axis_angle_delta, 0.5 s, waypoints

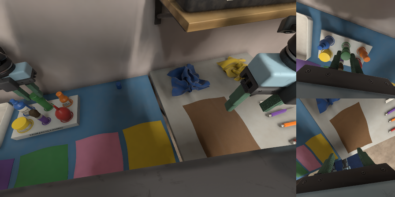R 314 -250 232, 2 0 -100, -15 -99 0, 70. L 527 365 95, -1 1 -100, 21 -98 -1, 29. Base. Head -8 56. Camera 199 -10 477, 55 -8 -83, -14 -99 0

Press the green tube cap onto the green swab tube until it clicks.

right position: 0.1 0.0 0.0; rotation: -0.17 0.91 0.37 0.5
left position: 0.1 -0.1 -0.8; gripper: 0.1
base: 0.0 -0.1 0.0
head: -0.1 -0.1
